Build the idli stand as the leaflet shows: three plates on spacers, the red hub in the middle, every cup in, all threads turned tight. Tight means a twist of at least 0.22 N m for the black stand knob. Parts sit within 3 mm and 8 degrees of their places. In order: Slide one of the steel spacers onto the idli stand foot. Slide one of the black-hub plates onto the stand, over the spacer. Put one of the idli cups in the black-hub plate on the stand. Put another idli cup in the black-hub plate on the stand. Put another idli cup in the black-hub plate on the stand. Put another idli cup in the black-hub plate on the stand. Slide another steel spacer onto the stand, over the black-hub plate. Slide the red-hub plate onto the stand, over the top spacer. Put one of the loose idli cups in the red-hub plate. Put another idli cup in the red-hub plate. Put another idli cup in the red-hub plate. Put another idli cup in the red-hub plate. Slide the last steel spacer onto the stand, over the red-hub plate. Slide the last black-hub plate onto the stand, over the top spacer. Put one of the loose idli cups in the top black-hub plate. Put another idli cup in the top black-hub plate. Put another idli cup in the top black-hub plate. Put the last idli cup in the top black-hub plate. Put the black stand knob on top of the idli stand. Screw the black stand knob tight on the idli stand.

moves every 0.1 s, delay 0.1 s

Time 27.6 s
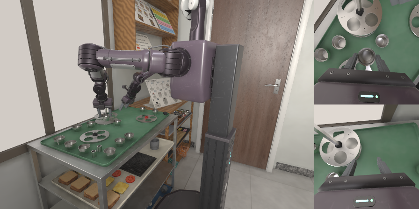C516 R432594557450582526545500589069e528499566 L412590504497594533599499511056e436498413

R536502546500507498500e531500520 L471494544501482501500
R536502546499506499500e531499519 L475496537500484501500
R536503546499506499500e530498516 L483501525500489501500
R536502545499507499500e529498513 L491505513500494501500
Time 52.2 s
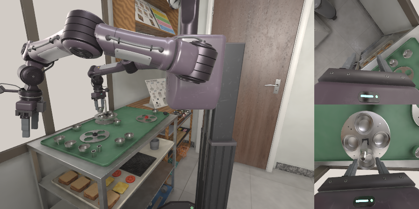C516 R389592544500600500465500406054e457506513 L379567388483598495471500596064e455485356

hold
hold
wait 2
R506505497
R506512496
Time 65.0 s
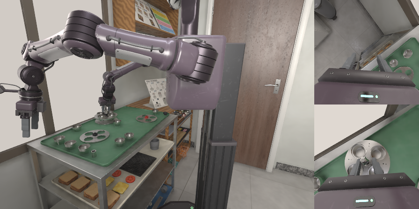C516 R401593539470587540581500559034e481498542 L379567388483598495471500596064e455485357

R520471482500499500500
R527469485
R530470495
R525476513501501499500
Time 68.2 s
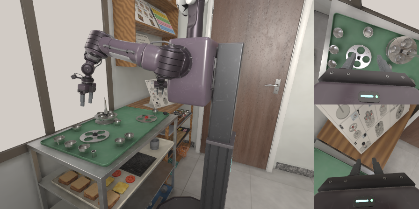C516 R504575611495587550599500510034e578497567 L390567487483598504523500597064e439485421

B501497478
B501495463
B502492450
B502490440
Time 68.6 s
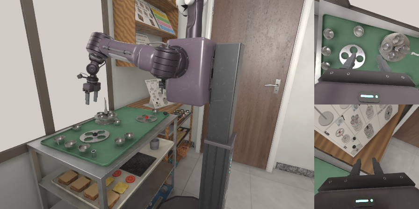C516 R519574615500587550600499502034e587497566 L395567502484599506531499595064e439485430

R502499500500500501500 B502489433
B502488429
B503488428
R499498497 B503489431
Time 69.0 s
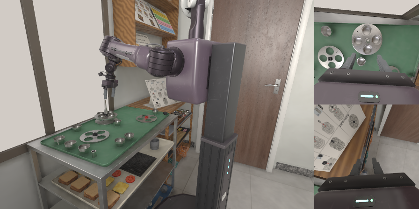C516 R559575623509587549598500481034e615497560 L414567538485599509550500587064e442485457

B502490435
B502491442
B502493453
B501495466
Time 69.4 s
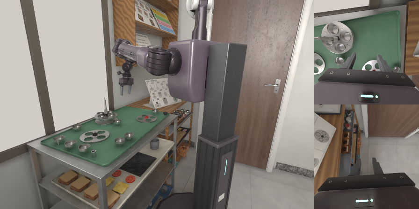C516 R596575622518587546593500463034e640497549 L437567566487598511565500576064e450485482

B500497479
hold
hold
hold
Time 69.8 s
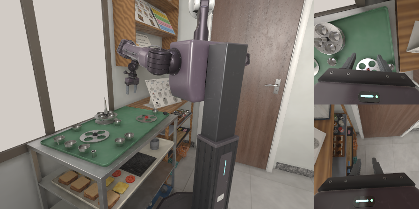C516 R606574620521587545591500458034e648497544 L445567573487598512569500572064e453485491

hold
hold
hold
hold
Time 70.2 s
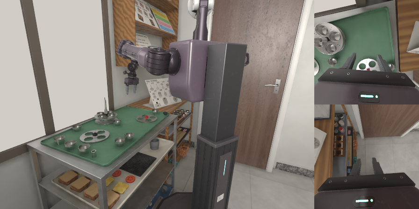C516 R605575621521587545591500458034e648497544 L444567573488599512569500572064e453485491

hold
hold
hold
L506504494
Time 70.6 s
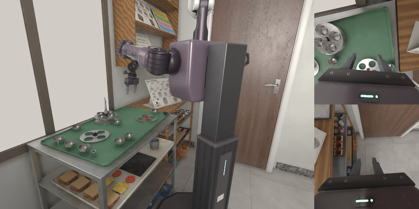C516 R605575620521587545591500458034e648497544 L444567573488598512569500572064e453485490

L514510490501499501500
L522518484502497503500
L530525479504494505471
L535530477506491508500
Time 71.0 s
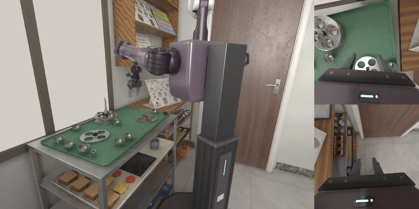C516 R605575621521587545591500458034e648497544 L450572569485598513568500574064e450486488

L537531476508488510500
L538531475508487511500
L537531476507488511500e521511521
L531529478505489510500e530506526
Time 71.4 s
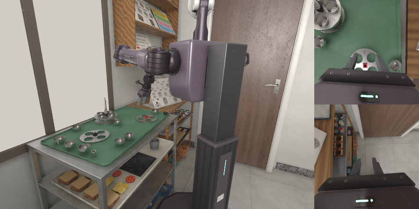C516 R605574620521587545591500458034e648497544 L468587557467592521553500585047e449492488

L525526482504491508500e532507525
L515522488503495505500e525506518
L506516493501498502500e515504510
L501509497
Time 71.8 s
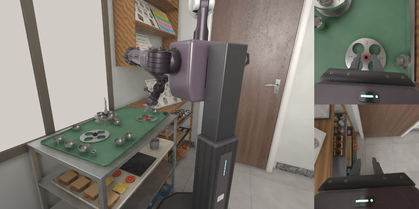C516 R606575621521587545591500458034e647497544 L477598551455587522544500590035e461495497

L499505498500499500500
hold
L500500499
hold
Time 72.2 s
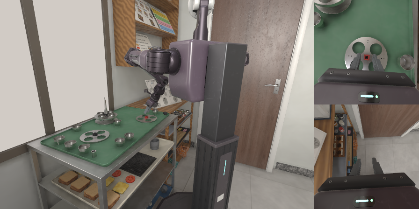C516 R605574621521587545591500458034e647497544 L477600551455587521542500591035e463496498

hold
L500499498
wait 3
L499499499
L498499499
hold
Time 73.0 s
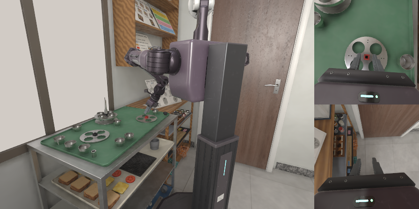C516 R605575621521587545591500458034e647497544 L477600551455587521543500590035e463496498

hold
hold
L500506499
L500513500500501500500
